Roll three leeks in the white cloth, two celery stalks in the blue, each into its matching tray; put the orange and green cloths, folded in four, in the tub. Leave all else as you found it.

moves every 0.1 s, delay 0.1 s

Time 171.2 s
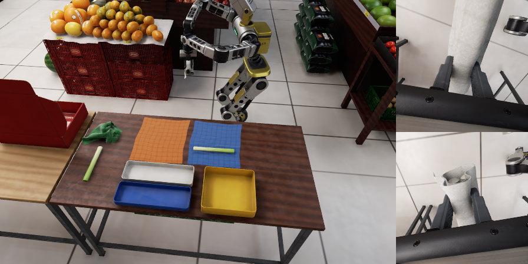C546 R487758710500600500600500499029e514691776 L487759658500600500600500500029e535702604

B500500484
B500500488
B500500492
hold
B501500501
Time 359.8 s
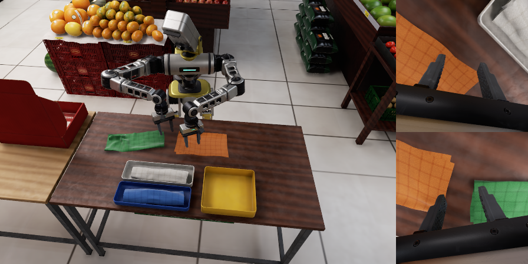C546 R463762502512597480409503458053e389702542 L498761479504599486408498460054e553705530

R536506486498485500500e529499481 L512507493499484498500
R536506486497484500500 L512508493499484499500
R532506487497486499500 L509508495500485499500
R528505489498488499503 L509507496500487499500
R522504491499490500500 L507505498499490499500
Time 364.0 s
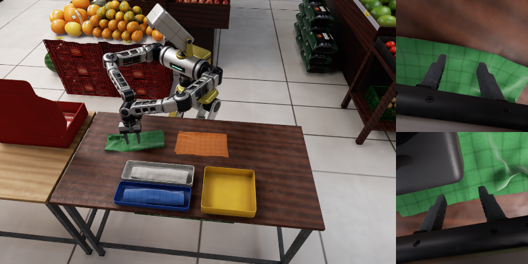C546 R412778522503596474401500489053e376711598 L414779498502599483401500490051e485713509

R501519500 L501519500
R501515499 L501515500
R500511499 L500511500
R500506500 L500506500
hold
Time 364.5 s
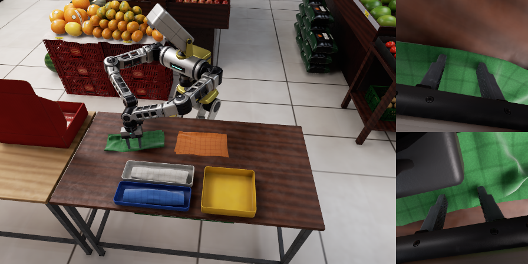C546 R412787521503597474400500490050e376716597 L415787498502599483401500489051e484718509

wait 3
R500500500 L500500500
R500501500 L500502500
R500502499 L500503500
R500502499 L500503500
R500501500500500500494 L500503499499500500493
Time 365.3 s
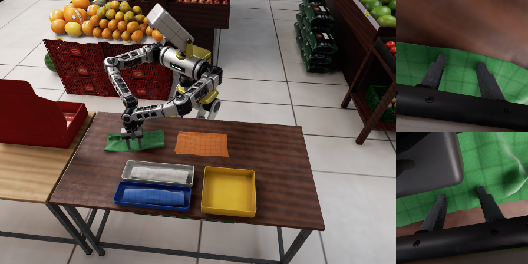C546 R412787521503596474400500490050e376716597 L415788498501599483401500489051e484718509

R500502500 L500504499
hold
hold
hold
R500503499
hold
R500502500
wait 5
L500503500
hold
R500503500 L500504500
hold
R500502500
hold
hold
R500503500
hold
L500503500
hold
R500502500 L500504500
hold
hold
hold
R500503500
hold
hold
hold
R500502500
hold
hold
R500503500
hold
hold
hold
R500502500
hold
hold
R500503500
hold
hold
hold
R500502500
hold
R500503500
hold
R500502500501500500493 L500504500501500500493
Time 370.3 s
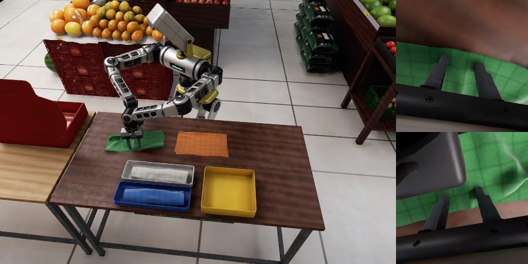C546 R412787521503596474400500490044e376716596 L415788497501598482401500489044e484718509

hold
R500503500
hold
R500503500500500500494 L500504500500500500494
hold
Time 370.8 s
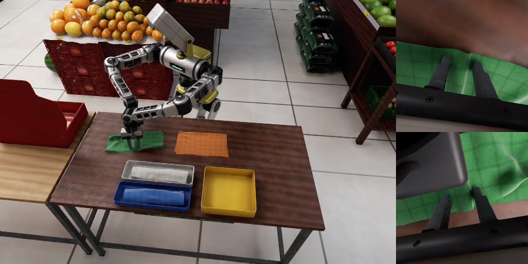C546 R412787521503597474400500490031e377716596 L414788497501599483401500489031e484718509

hold
hold
R499503500500500500493 L500504500500500499493
hold
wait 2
R499503500501500500494 L501504500500501500494
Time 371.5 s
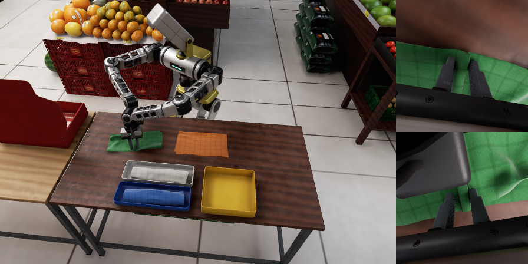C546 R412787521503596474400500490025e377716596 L414788497502598483401500489025e484718510

hold
hold
R500504500500500500500
R500504500500500500493 L501504499500500500493
R499503500
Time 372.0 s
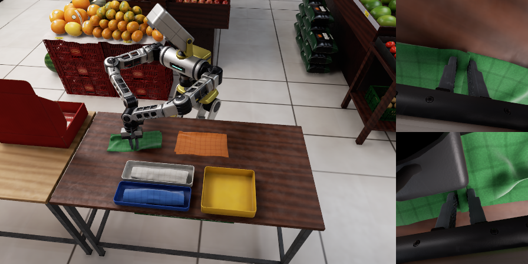C546 R413788521503596474401500490013e377716596 L414788497501598482400500490013e484718510

hold
R499504500
R499504500500500500495 L500504499500500499495
R499503500
hold
hold
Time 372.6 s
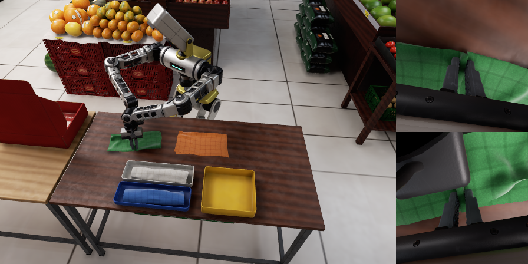C546 R413787521503596474401500490012e377716596 L414788497502598482400500490011e484718510

R499504500501500500494 L501504500500500500494
hold
R499503500
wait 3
R499496500 L500497499
R499489500 L500489499
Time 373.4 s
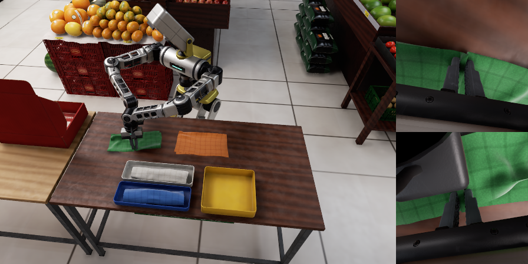C546 R413788521503597474401500489011e377716596 L414788497501598482400499490010e484718509

R499480500 L500480500
R500475501 L501474501
R500474500 L500473500
R500474499 L500473499
R500474500 L500473499
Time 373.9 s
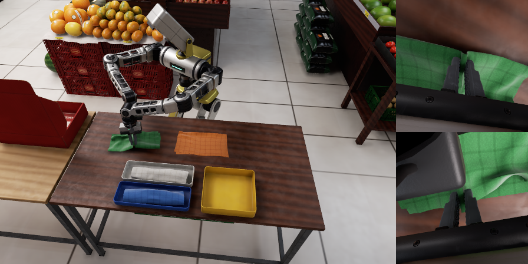C546 R412776521503597474401500490011e376710597 L414776497501598482400500490010e485711509

R500474500 L500473500
R500473500 L500473500
R500473500 L499473500
R500474500 L499473500
R500473500 L500474499
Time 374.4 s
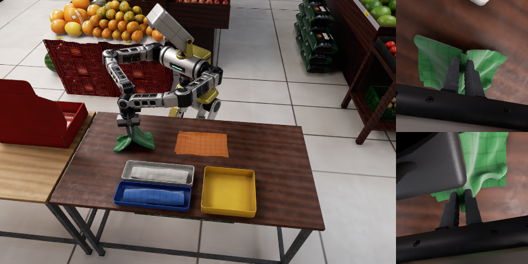C546 R412761521503597474401500490011e376703599 L414761497501598482400500490010e486704510

R500473500 L500474499
R500474500 L500473500
R501476500499503500500 L500475500500502500500
R501477499499506500500e504485501 L499477499499505501500
R501479498498508501500 L498479498498508501500
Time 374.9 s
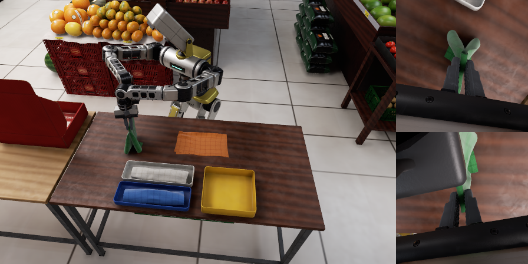C546 R412746521502596473400500493011e378696599 L414746497501598482400499493010e486697511

R501481496497510501500 L498482497498511502500
R503483495497512500500 L497483496498512502500
R503484493498512500500 L496484494498512502500
R504485492498512501500 L495485493498512503500
R505485491497512501500 L494485492498512503500
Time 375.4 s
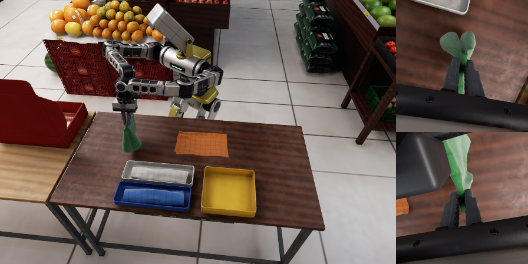C546 R414736518495595470401499513011e382690597 L413736495493598479401496514010e488693511

R505486490497512501500 L494486491498512502500
R505488489497511500500 L493488491498512502500
R505491489497510500500 L493491492498511502500
R505493490497509501500 L494493492499509502500
R504494492498507501500 L496495494499507502500
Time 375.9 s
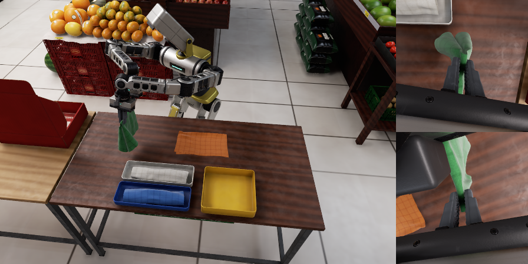C546 R416730513488593467405500532011e386686594 L410730491485596478406493534010e488692512

R502496494499505500500 L497497495499505501500
R501499497 L498499497499503500500
hold
L500500500
hold
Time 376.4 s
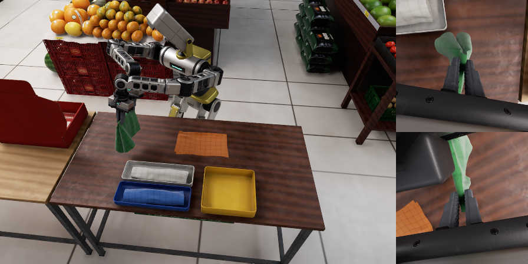C546 R417728511485593466408500540011e389685591 L408729489482596478409492542010e487692512

hold
hold
hold
hold
hold
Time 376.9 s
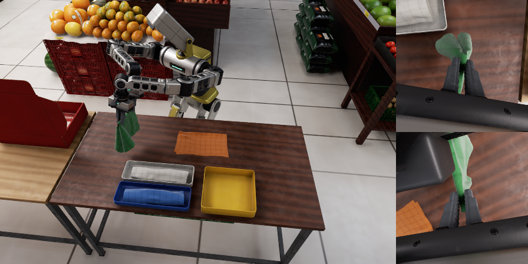C546 R417728511485593466408500540011e389685591 L408729489482596478409492541010e487692512

hold
hold
hold
hold
hold
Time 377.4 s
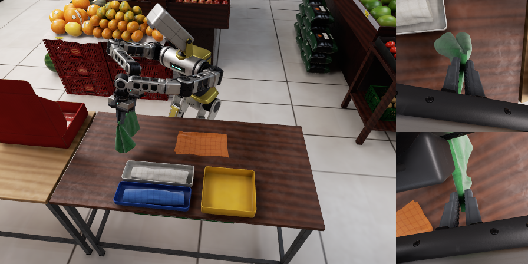C546 R417729511485593466408500540011e389685591 L408729488482596478409492541010e487692512

hold
hold
hold
hold
hold
